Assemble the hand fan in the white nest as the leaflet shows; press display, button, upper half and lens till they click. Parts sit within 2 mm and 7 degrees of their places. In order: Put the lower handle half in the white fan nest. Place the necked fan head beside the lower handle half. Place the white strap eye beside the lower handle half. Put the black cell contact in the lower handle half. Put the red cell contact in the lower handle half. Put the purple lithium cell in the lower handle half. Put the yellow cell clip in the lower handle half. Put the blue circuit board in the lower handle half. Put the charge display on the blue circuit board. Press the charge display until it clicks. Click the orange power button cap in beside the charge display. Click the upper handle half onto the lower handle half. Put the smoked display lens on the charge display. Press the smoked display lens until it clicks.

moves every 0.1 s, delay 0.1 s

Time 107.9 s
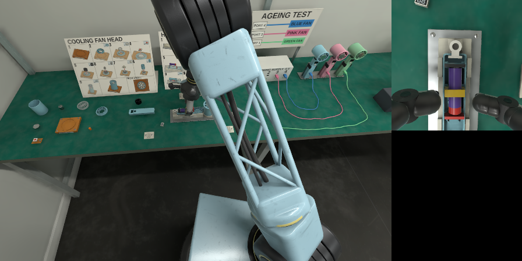C556 R490682408481598505498495600035t500470658i530622659m500528660r470624657e503534321

R509480505508514498500
R515481510509516499500
R519485513509517499500
R522490516509518500500
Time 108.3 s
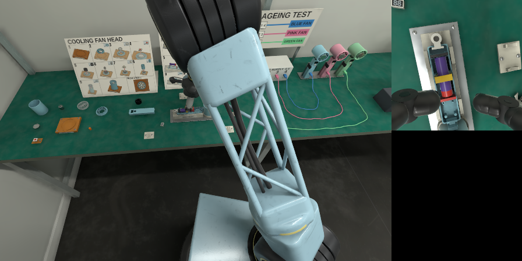C556 R495675411485597518517485597036t500469658i530622659m500529660r470624658e503530315

R524494517508519501500
R525498518507519503500
R527499520506519504500e502502506
R528500521503519504500e499506510
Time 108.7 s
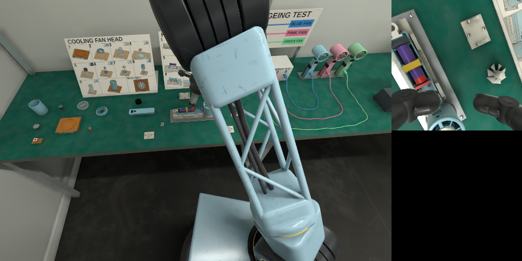C556 R504673418489594531542476588036t500469658i530622659m500529660r470624658e504528313

R528500521501519504500
R528500522500519505500
R528499522499519505500
R528500522499519505500
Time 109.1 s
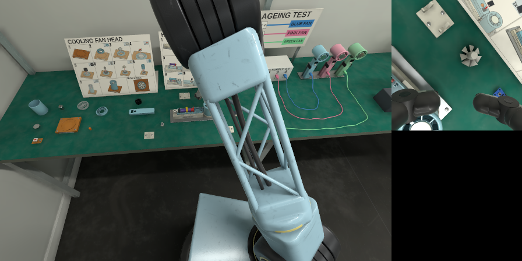C556 R516673427491593535565479573036t500469658i530622659m500529660r470624658e504531318

R528500522499519505500
R528501521498519505500
R528501522497519504500e493520519
R526505522495519503500e489526522
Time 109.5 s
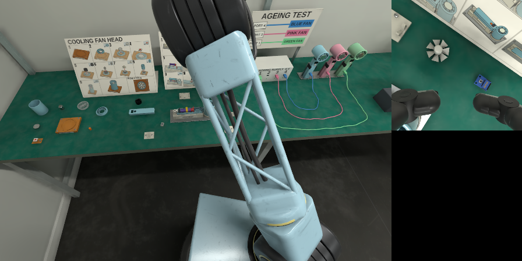C556 R527673436494594534584486553036t500469658i530622659m500529660r470624658e504536325

R524509520493518503500e489530525
R522515517492518502500
R519520515492518501500
R513523511493517500500
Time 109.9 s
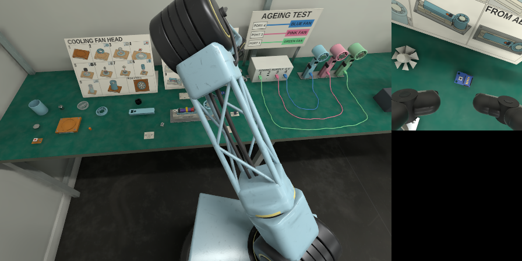C556 R536678443498597525595494531036t500469658i530622659m500529660r470624658e500547334

R508524508493515500500
R504521504495512499500
R502517502496510499500
R501513500498506499500
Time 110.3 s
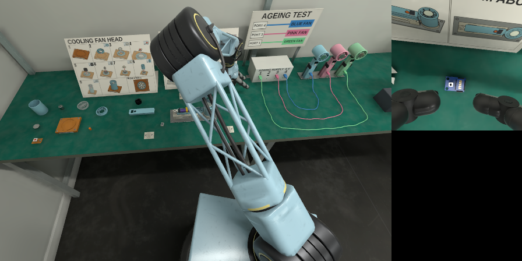C557 R540687446503599516599495512036t500469658i530622659m500529660r470624658e496560343

R501510500499503499500
R500507500
hold
R500501500500500500500
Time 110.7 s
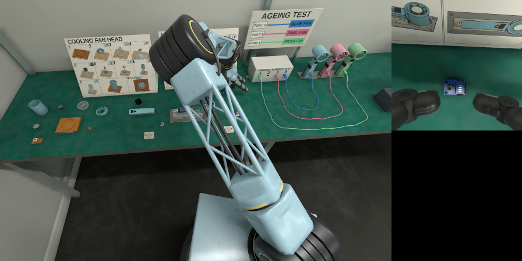C556 R540691446504599514600495507036t500469658i530622659m500529660r470624658e495565345

hold
hold
hold
R500502500
R500506501500499500500
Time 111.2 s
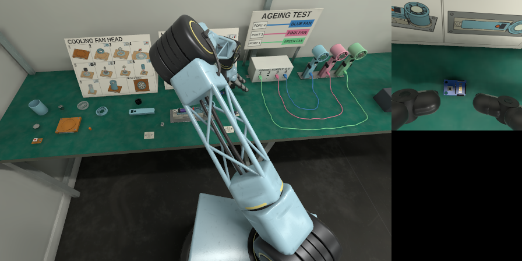C556 R540691446504599514600495507036t500469658i530622659m500529660r470624658e495565345

R500511501e499508504
R501513501e498509505
R501512500
R500509500
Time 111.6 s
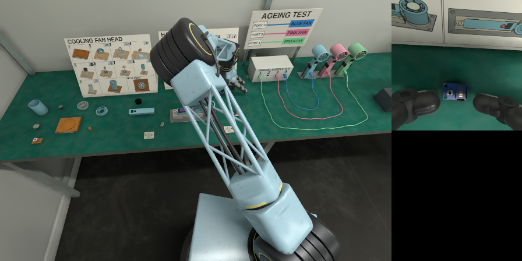C556 R540695447504599514600494508036t500469658i530622659m500529660r470624658e494567346

R500506500
R500504500
R500502500
hold
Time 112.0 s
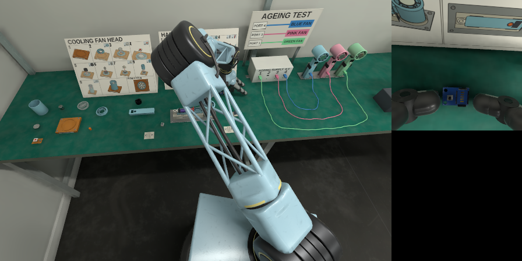C556 R540698447504599514600495508036t500469658i530622659m500529660r470624658e495569347

Rt500504500i500502498m500498500
Rt500507500m500495500
Rm500495500
Ri500503497m500495500
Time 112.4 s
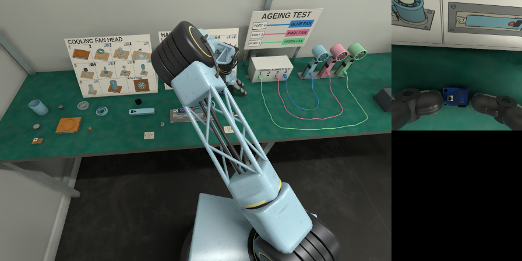C556 R540698447504599514600495508029t500474658i530621660m500526660r470624658e494569348

Rm500495500
Rt500497500m500498500
Rt500499499i500503498m500497498r500499501
Ri500500499r500496503
Rt500502499i500498502m500497499r500495504
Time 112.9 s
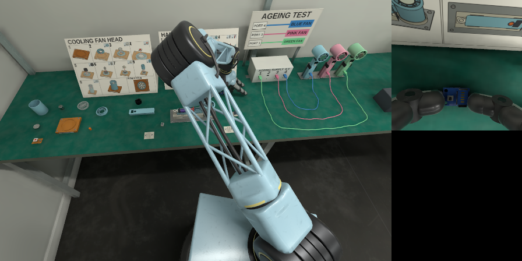C556 R540698447504599514600494508024t500474658i530621660m500522660r470624658e494569347

Ri500493505r500496504
Ri500492506r500493505
Rr500495504
Ri500496503m500497499r500499501
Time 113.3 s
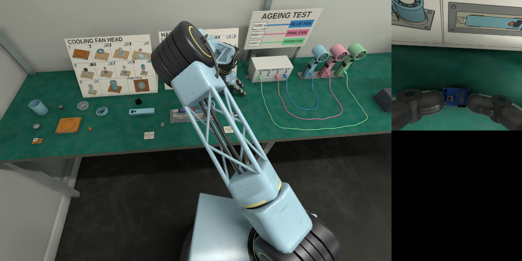C556 R540698447504599514600494508024t500474658i530615664m500521660r470618663e494569347

Ri500497502
hold
R501497500
R501493500
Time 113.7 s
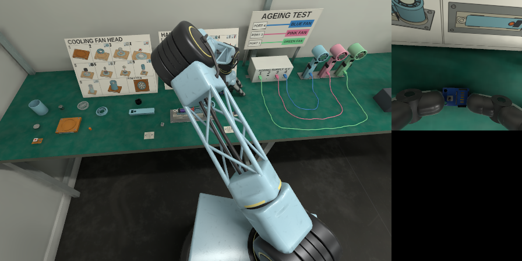C556 R540698447504599514600494508024t500474658i530611667m500521660r470616665e494569347

R500488500
R500484499502502501500
R500482499504505502500
R502480497506509503500
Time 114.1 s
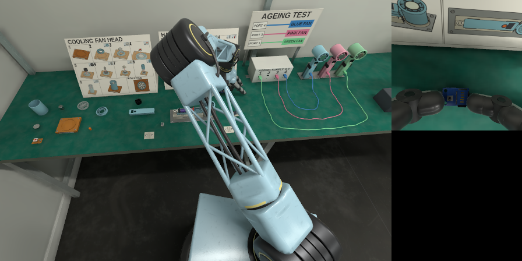C556 R540694446504599515600495507024t500474658i530611667m500521660r470617664e495566346

R503478496507512504500e499481485
R506474493507514505500e500477482
R510473489507515505500e503475481
R516478484505516505500e504476483
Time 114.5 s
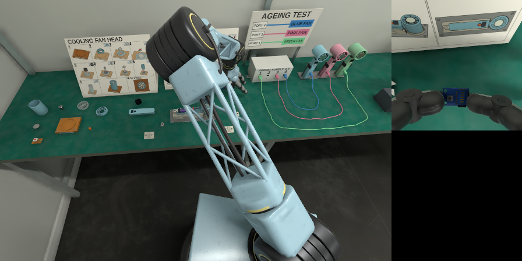C556 R541685445502597524600500492024t500474658i530611667m500521660r470617664e495558340

R520486479502517504500e502483487
R521497477499517504500e500492493
R522508477498517503500
R519517481496517501500
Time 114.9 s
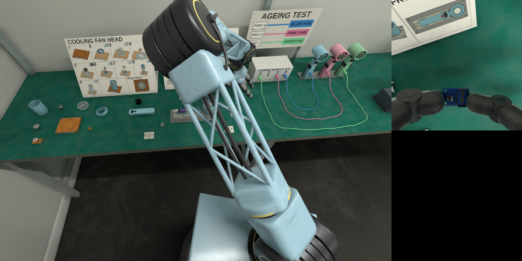C556 R548679438502596528595507469024t500474658i530611667m500521660r470617664e496551335

R514523487494517499500
R507525493492515498500
R503525496491513497500
R502520498491511497500
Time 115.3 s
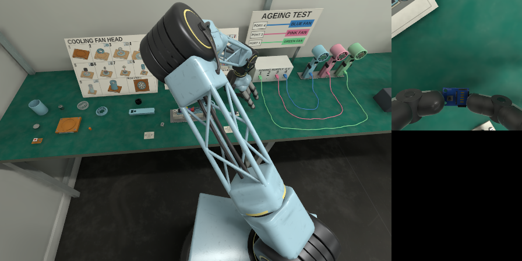C556 R554687431507598520585505447024t500474658i530611667m500521660r470617664e492558338

R501516500493509497500
R500513501495506497500
R500512500497504498500e493518506
R499510500e496512504
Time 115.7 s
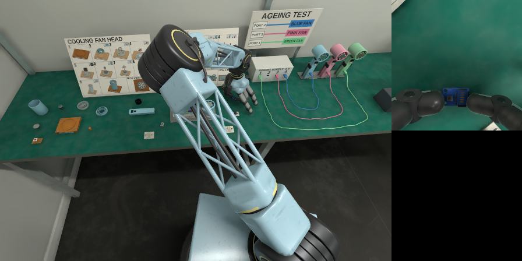C556 R555694431513599509577496437024t500474658i530611667m500521660r470617664e487569342

R501508500e499506503
R501505500e500503502
Re500501501
hold
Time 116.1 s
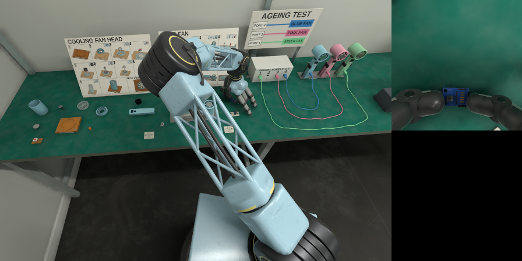C556 R555697431514599507576494436024t500474658i530611667m500521660r470617664e486573344

hold
R500500500
Rt500501500m500499500
Rt500499500m500501500
hold
Rt500498500m500502500
Rt500496500i500507495m500505500r500504497
Rt500498500i500510493r500506495
